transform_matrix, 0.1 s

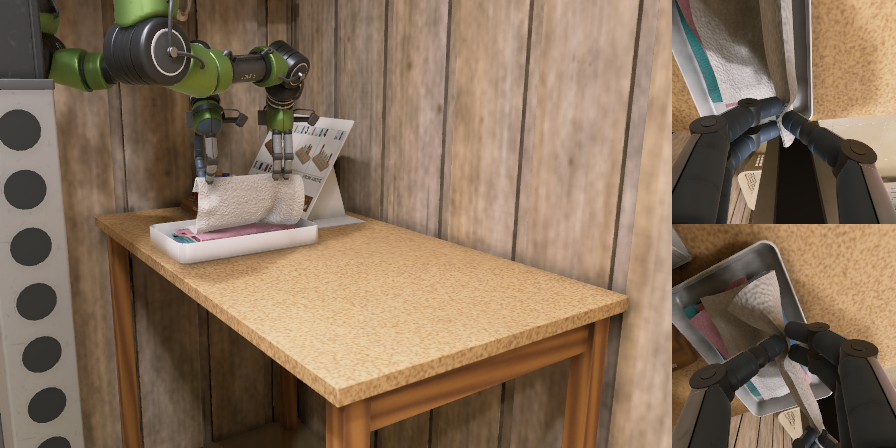R 410 -88 968, -1 -2 -100, -45 -89 2, 0, tips 0 -8 143, 12 9 146, -12 10 146. L 257 -48 969, 0 2 -100, -34 -94 -2, 0, tips 0 7 143, 12 -10 146, -12 -9 146. Base. Camera -425 -1172 1167, 66 72 -22, 74 -68 1
right matrix: 0.891 -0.454 -0.015 0.410 -0.454 -0.891 -0.018 -0.088 -0.005 0.023 -1.000 0.968; gripper: 0.000; thumb: 0.000 -0.008 0.143; index: 0.012 0.009 0.146; middle: -0.012 0.010 0.146
left matrix: 0.939 -0.343 0.004 0.257 -0.343 -0.939 0.017 -0.048 -0.002 -0.017 -1.000 0.969; gripper: 0.000; thumb: 0.000 0.007 0.143; index: 0.012 -0.010 0.146; middle: -0.012 -0.009 0.146
base: 0.000 0.000 0.000

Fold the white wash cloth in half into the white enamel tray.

right matrix: 0.897 -0.442 -0.011 0.411 -0.442 -0.897 -0.010 -0.082 -0.005 0.013 -1.000 0.960; thumb: 0.000 -0.002 0.141; index: 0.012 0.003 0.143; middle: -0.012 0.003 0.144
left matrix: 0.942 -0.335 0.003 0.257 -0.335 -0.942 0.017 -0.043 -0.003 -0.017 -1.000 0.961; thumb: 0.000 0.001 0.141; index: 0.012 -0.003 0.143; middle: -0.012 -0.002 0.143
